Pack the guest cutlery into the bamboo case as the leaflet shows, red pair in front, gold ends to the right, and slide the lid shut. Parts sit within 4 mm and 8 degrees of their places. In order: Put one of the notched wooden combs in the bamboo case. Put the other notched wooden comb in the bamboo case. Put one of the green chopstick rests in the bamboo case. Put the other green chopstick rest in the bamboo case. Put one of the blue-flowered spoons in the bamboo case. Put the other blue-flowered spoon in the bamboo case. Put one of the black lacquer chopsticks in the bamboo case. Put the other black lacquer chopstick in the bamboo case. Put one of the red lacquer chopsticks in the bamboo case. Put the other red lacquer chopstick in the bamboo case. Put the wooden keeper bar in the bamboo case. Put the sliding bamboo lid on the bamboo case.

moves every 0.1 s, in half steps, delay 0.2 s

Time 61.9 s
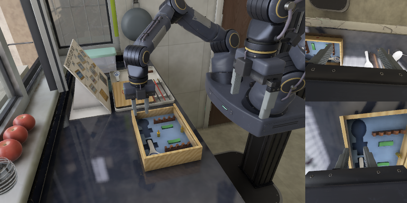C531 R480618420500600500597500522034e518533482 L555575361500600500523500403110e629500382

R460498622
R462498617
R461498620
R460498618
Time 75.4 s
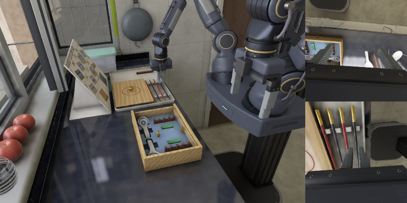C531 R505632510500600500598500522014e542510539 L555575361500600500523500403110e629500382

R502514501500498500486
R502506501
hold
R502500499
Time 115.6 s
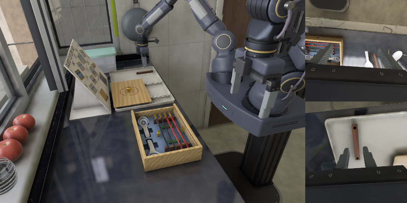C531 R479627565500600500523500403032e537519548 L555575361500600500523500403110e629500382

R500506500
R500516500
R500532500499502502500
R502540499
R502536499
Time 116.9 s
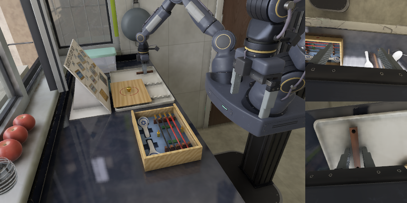C531 R479639565500600499522500402021e532525550 L555575361500600500523500403110e629500382

hold
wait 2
R502486499
R502470499
R502446499
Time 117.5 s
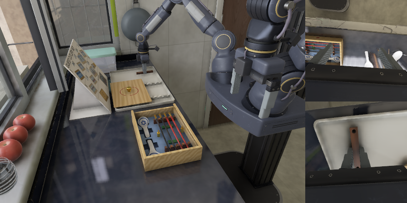C531 R479638565500600500522500402015e533524550 L555575361500600500523500403110e629500382

R502430493
R505428472
R511436446
R519454414
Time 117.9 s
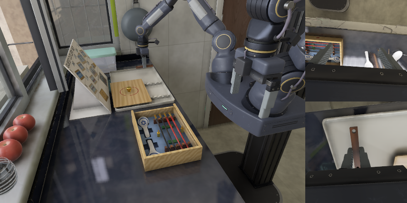C531 R479627564499600500522500402015e537519548 L555575361500600500523500403110e629500382

R523470391
R524484380
R526494377
R525498382
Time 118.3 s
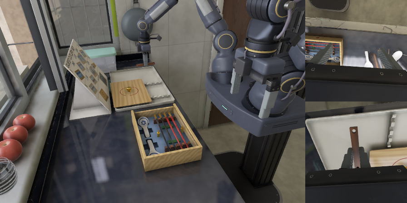C531 R484618540499600500522500402015e544509539 L555575361500600500523500403110e629500382

R524498380
R526498377
R524500380
R524500380
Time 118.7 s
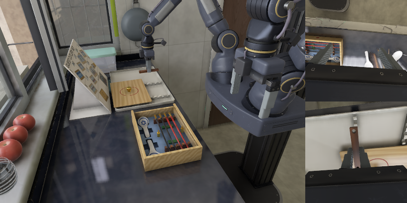C531 R488618517500600500522500402015e545507533 L555575361500600500523500403110e629500382

R524500380
R526498377500498500500
R526498377
R524498378
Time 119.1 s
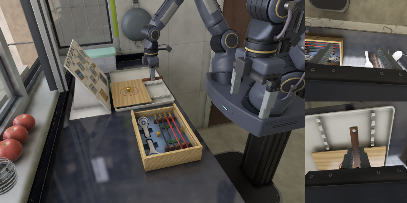C531 R494618487500600500523500403015e541506520 L555575361500600500523500403110e629500382

R524500378
R526500377
R525498382e482516432
R524498380
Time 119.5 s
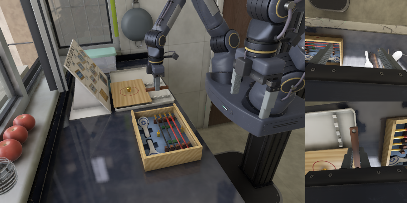C531 R498618463500600501523501403015e537507509 L555575361500600500523500403110e629500382

R525498382
R525500382
R524500384
R520502395
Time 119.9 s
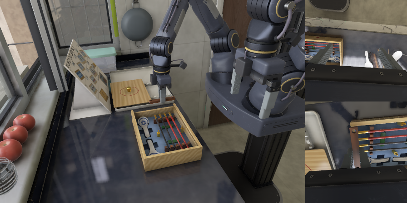C531 R504618436500600501523501403015e534511493 L555575361500600500523500403110e629500382

R519504408
R516506428
R513506445
R507508465
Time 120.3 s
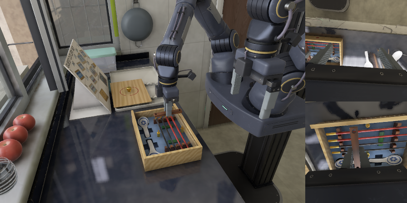C531 R508619412500600501523501403015e535519473 L555575361500600500523500403110e629500382

R504508484
R503506495
hold
hold
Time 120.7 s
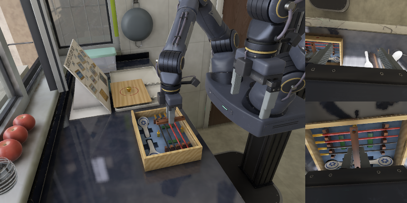C531 R509621407500600500523500403015e535521469 L555575361500600500523500403110e629500382

hold
hold
hold
R500498506
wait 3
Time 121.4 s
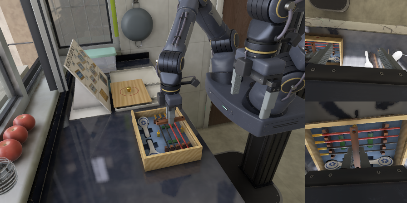C531 R509621407500600500523500403015e535521469 L555575361500600500523500403110e629500382

R502508501
R502520501
R502530501
R502534501
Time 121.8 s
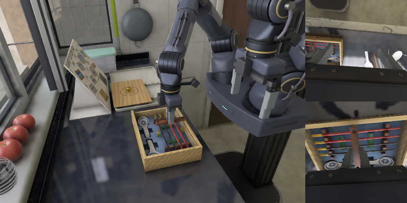C531 R509623407500600500523500403015e534522468 L555575361500600500523500403110e629500382

R502530501
R502522501
R501516502
R501510502
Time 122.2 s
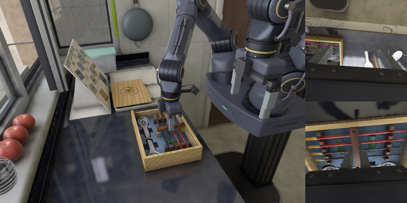C531 R510629407500600500523500403015e533525466 L555575361500600500523500403110e629500382

hold
R503500503
hold
hold
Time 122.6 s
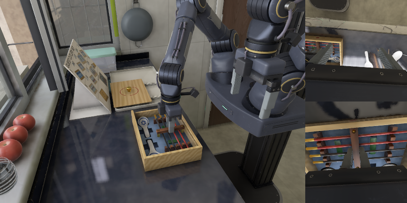C531 R509631407500600500523500403015e533526465 L555575361500600500523500403110e629500382

R501498502500500500510
R501498502500500500508
hold
hold
hold
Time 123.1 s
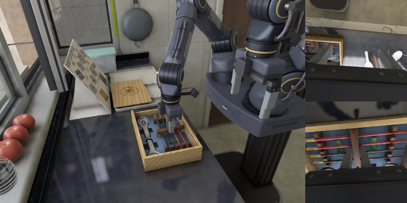C531 R509631407500600500523500403024e533526465 L555575361500600500523500403110e629500382

hold
R501486502
R501472504
R497456511
R488448526
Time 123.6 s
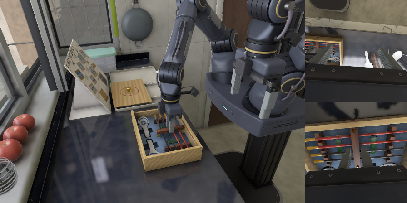C531 R509629407500600500523500403023e534525466 L555575361500600500523500403110e629500382

R471454555
R456466584e483474571
R448480600
R443490608500500500523
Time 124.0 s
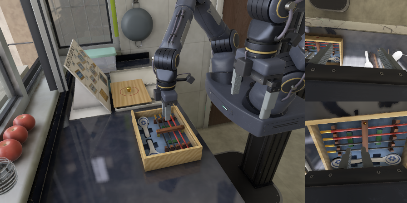C531 R505620415500600500523500403023e534519473 L555575361500600500523500403110e629500382

R440494611
R439498613
R442500610
R441500613
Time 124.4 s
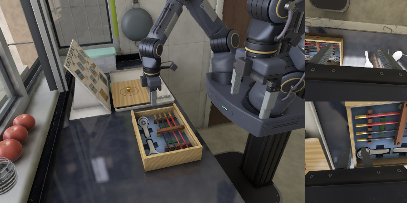C531 R490618442500600500523500403034e529515494 L555575361500600500523500403110e629500382

R442498610
R440498611
R442500610
R443500608
